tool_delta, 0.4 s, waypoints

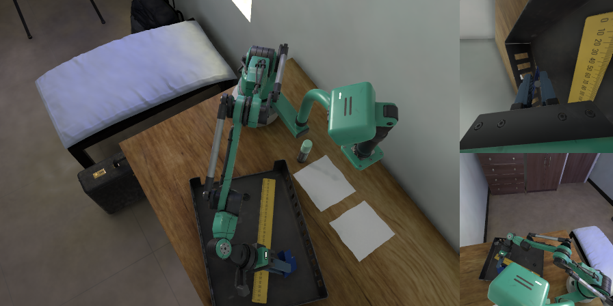R 120 878 122, 79 60 -13, -61 79 -9, 12. Camera 938, 0 91 43, 100 0 0

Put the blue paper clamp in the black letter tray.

R506508522500498497488
